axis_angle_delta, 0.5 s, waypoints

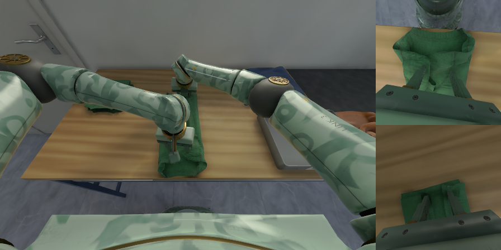R 660 18 27, 38 3 -92, 0 -100 -3, 44. L 356 34 37, 0 -3 -100, 17 99 -3, 60. Base. Head 0 55. Camera 158 0 473, 57 0 -82, 0 -100 0

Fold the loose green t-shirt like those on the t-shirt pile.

right position: 0.0 1.8 0.0; rotation: -0.19 -0.90 0.40 0.3
left position: 0.2 2.8 0.1; rotation: 1.00 0.06 0.01 1.2
base: 0.0 0.0 0.0
